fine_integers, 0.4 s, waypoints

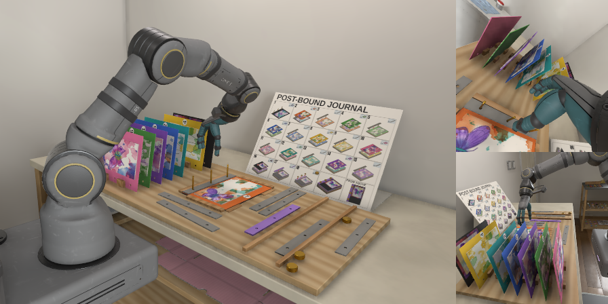R 503 71 958, -6 4 -100, 20 98 3, 64, tips 13 0 105, 17 75 105, 3 79 105. Base. Camera -279 -631 1254, 75 60 -28, 64 -77 5
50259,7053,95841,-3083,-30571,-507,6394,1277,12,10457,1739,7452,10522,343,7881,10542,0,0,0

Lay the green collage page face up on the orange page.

46351,10119,100313,-10049,-27682,-2048,2774,1272,1960,10448,1737,5533,10530,345,5979,10549,2,0,1
